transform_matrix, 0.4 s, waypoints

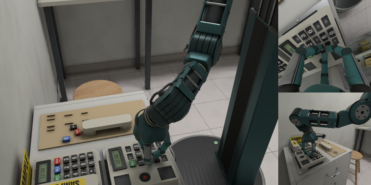R 347 353 63, -4 -2 -100, -66 75 1, 14, tips 0 -17 152, 11 6 151, -15 8 153. Base. Camera 411 914 696, -4 -81 -58, -100 5 0
matrix: -0.746 -0.664 -0.037 0.347 -0.664 0.747 -0.019 0.353 0.040 0.010 -0.999 0.063; gripper: 0.014; thumb: 0.000 -0.017 0.152; index: 0.011 0.006 0.151; middle: -0.015 0.008 0.153
base: 0.000 0.000 0.000

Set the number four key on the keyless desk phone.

matrix: -0.749 -0.661 -0.040 0.346 -0.661 0.750 -0.024 0.353 0.046 0.009 -0.999 0.060; gripper: 0.022; thumb: 0.000 -0.020 0.152; index: 0.018 0.010 0.152; middle: -0.017 0.010 0.152
